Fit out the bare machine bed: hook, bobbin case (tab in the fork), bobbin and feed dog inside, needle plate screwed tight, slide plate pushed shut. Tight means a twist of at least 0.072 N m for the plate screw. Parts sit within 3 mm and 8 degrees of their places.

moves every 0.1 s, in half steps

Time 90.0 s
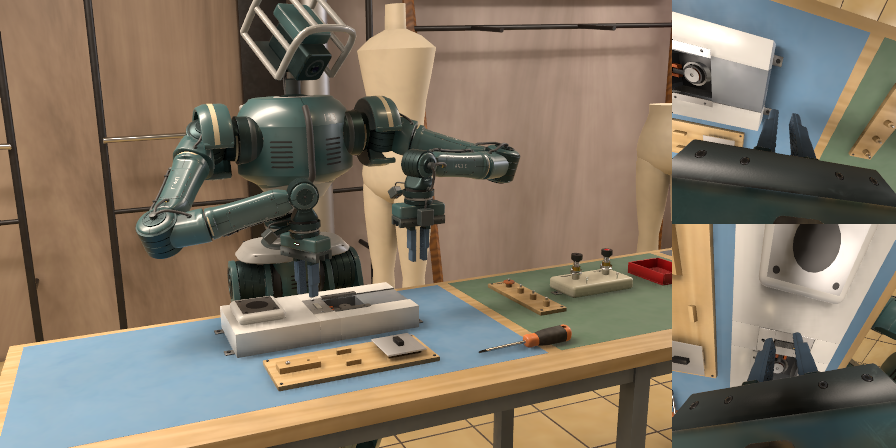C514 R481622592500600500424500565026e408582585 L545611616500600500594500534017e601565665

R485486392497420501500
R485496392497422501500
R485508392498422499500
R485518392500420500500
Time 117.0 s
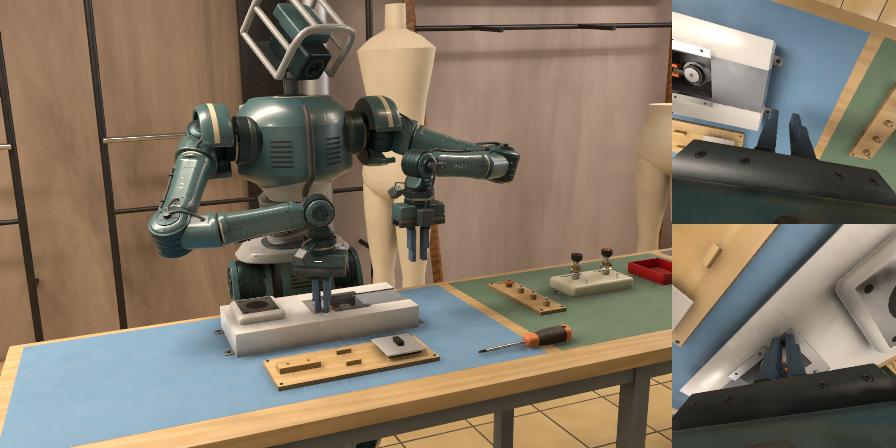C514 R489631589499600500404499529008e415584585 L545611616500600500594500534017e601565665

R500502500500624500500
R500502500500624500500
R500502500500616500500
R500502500498576499500
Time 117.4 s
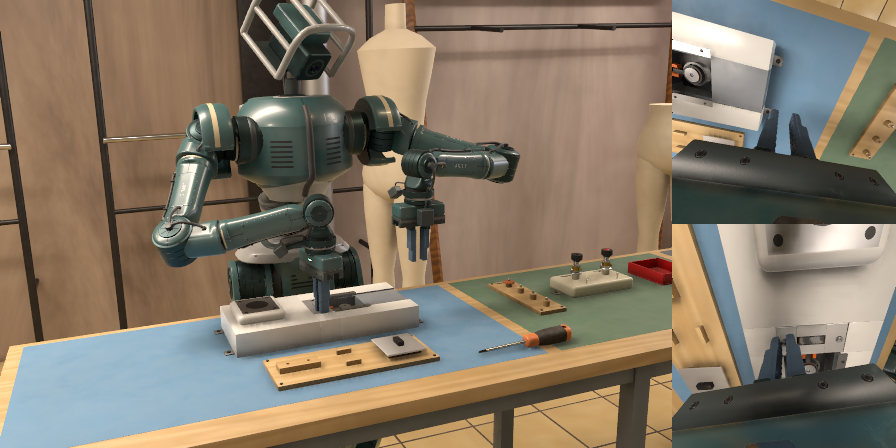C514 R489631589499600500461499592008e416590589 L545611616500600500594500534017e601565665

R500502500498530499500
hold
R500502500500500500500
R500502500500500500510
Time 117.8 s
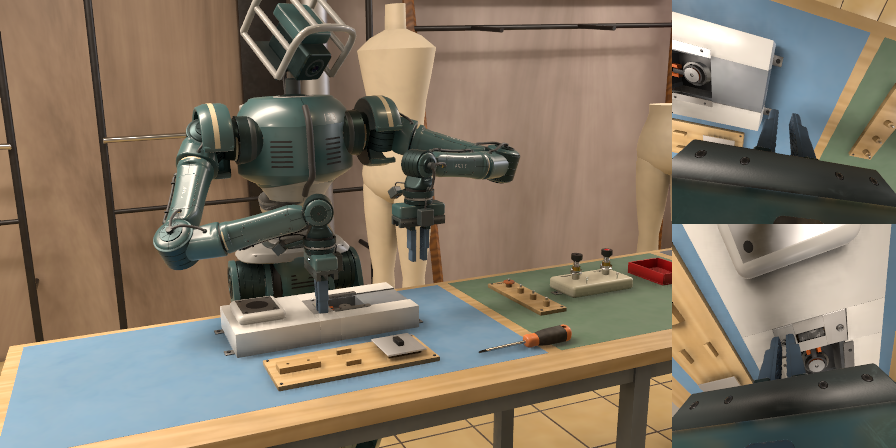C514 R489631589499600500474500597008e416591590 L545611616500600500594500534017e601565665

R500502500500500500506
hold
hold
R501502498500490500500
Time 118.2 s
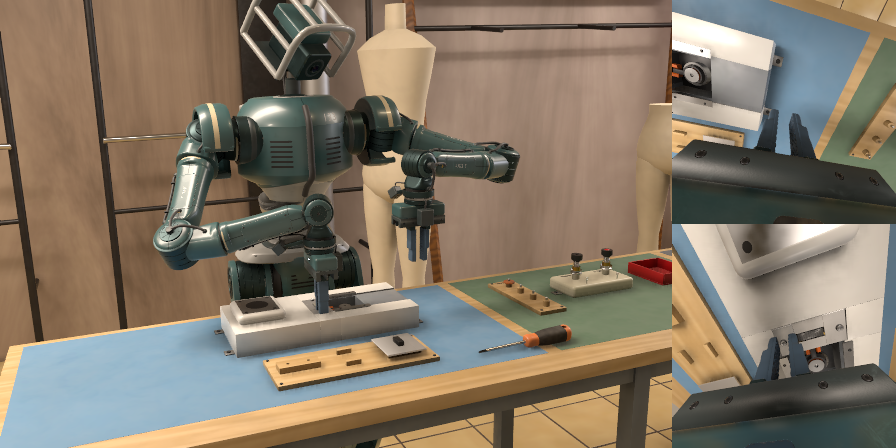C514 R489631589499600500474500597014e416591590 L545611616500600500594500534017e601565665

R501502498500452500500
R501502498500410500500
R499502497500388500500
R499502497500382500500
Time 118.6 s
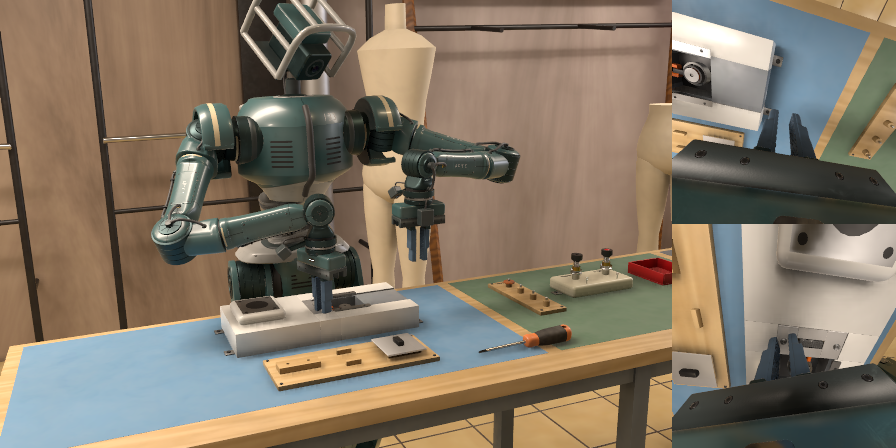C514 R489631589499600500429499570014e415587587 L545611616500600500594500534017e601565665

R497502497500382500500
R499502497498382499500
R499502497498384499500
R499502497500382500500
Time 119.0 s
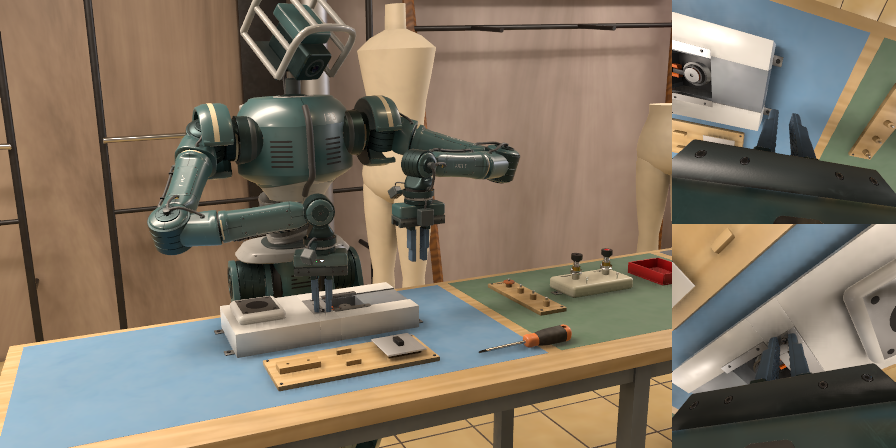C514 R489631590499600500400499493014e415580583 L545611616500600500594500534017e601565665

R498502495500384500500
R499502497500384500500
R501502498500382500500
R501502498500382500500
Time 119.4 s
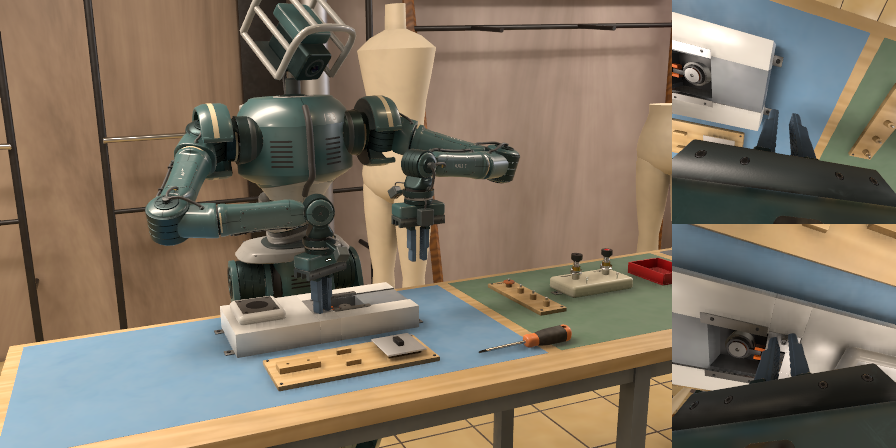C514 R489631589499600500439500421014e415575581 L545611616500600500594500534017e601565665

R500502500500382500500
R500502500500382500500
R500502500500382500500
R500502500500382500500
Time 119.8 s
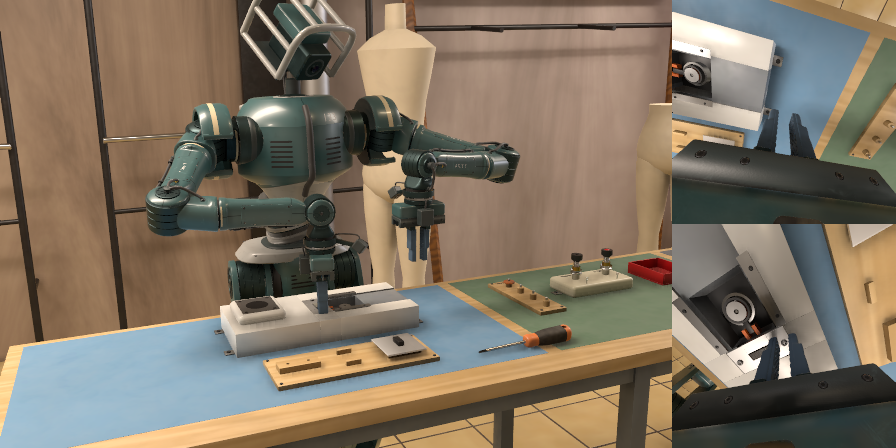C514 R489631589499600500519500402014e415570579 L545611616500600500594500534017e601565665

R498502499500382500500
R498502499500382500500
R498502499500384500500
R500502500500384500500
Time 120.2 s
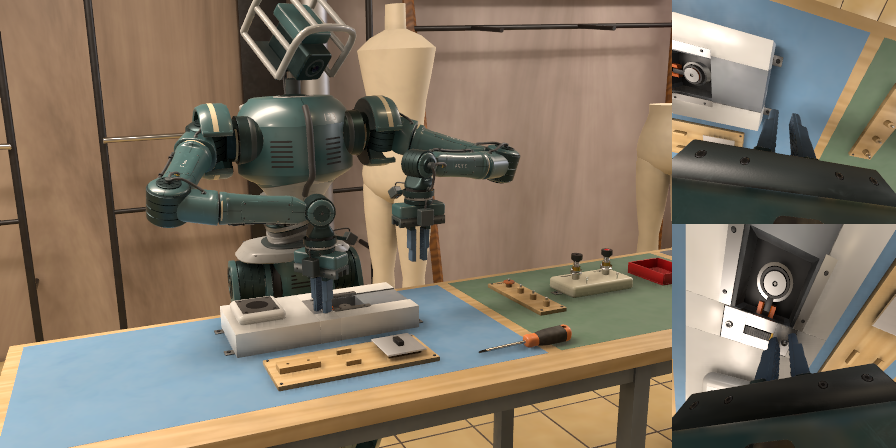C514 R489631589499600500586501449014e416565577 L545611616500600500594500534017e601565665

R501502498498384499500
R501502498500382500500
R501502496500382500500
R501502498500390500486
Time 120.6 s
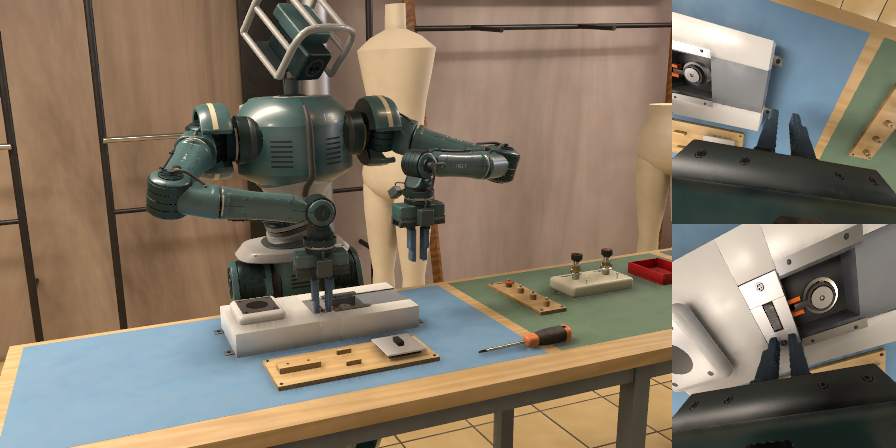C514 R489631589499600500595501530014e417561576 L545611616500600500594500534017e601565665

R500502500500430500500
R499502502500472500500
hold
R499502502500508500500
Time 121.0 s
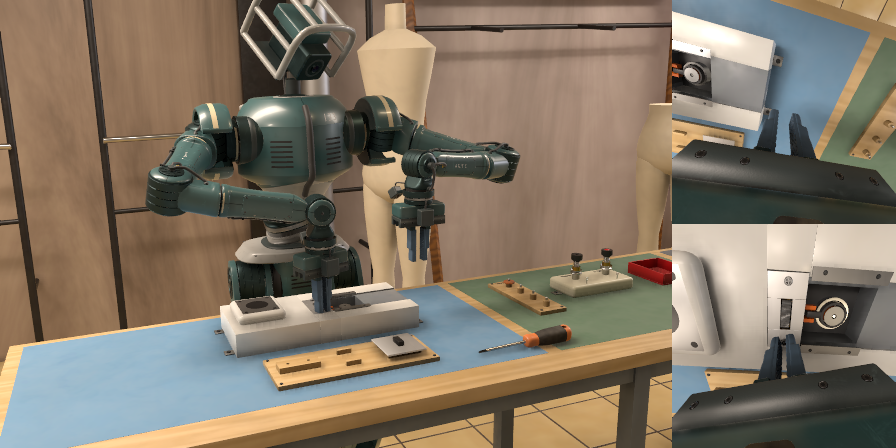C514 R489631589499600500581501558008e417560576 L545611616500600500594500534017e601565665

R499504502500548500500
R499504502500590500500
R499504502500614500500
R499504502500620500500e497514503
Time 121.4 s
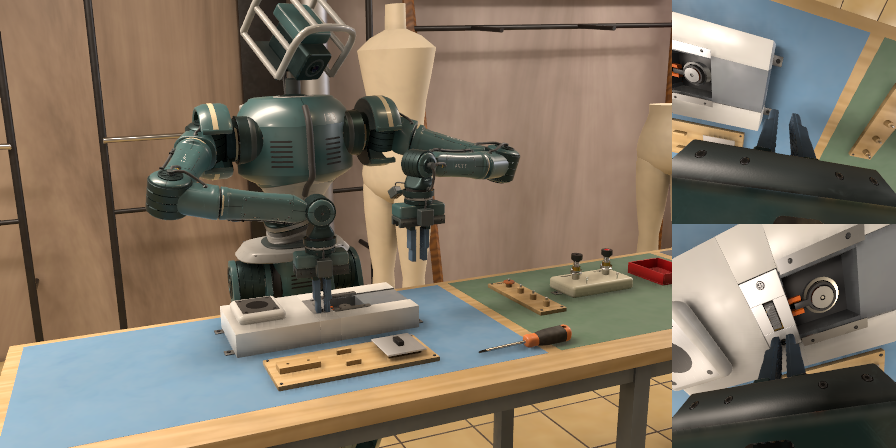C514 R489631589499600500599501510008e416562577 L545611616500600500594500534017e601565665

R499504502500620500500
R499504502500618500500
R499504502501620498500
R500504500501620498500
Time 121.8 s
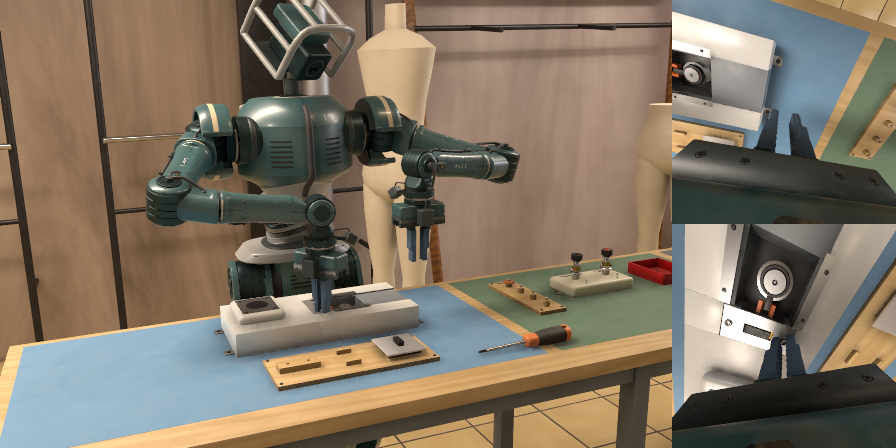C514 R489631589499600500581501441008e416566577 L545611616500600500594500534017e601565665

R500504500500620500500
R500504500500620500500
R500504500500620500500
R500504500500620500500
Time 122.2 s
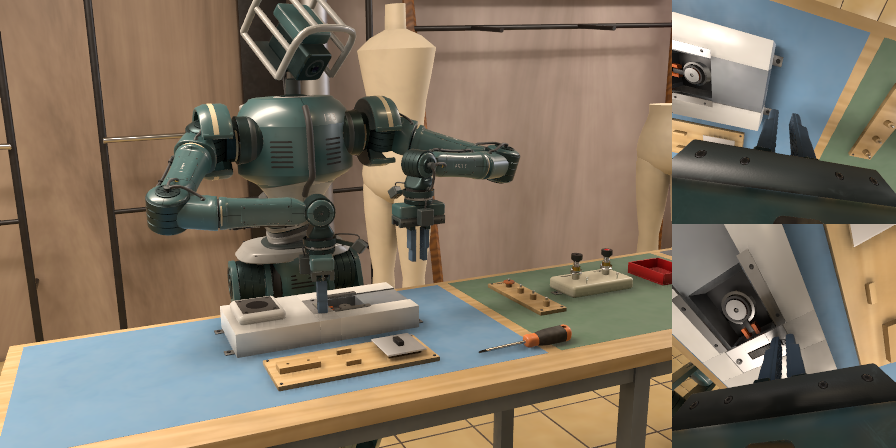C514 R489631589499600500510500400008e415570579 L545611616500600500594500534017e601565665

R500504500500620500500
R500504500500620500500
R500504500500620500500
R500504500500620500500
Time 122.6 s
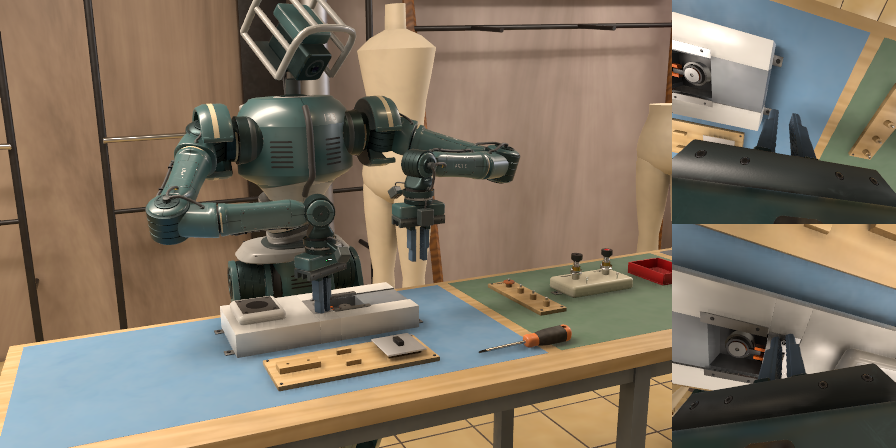C514 R489631589499600500425499434008e415576581 L545611616500600500594500534017e601565665

R500504500500620500500
R500504500500620500500
R500504500500620500500
R500504500500620500500
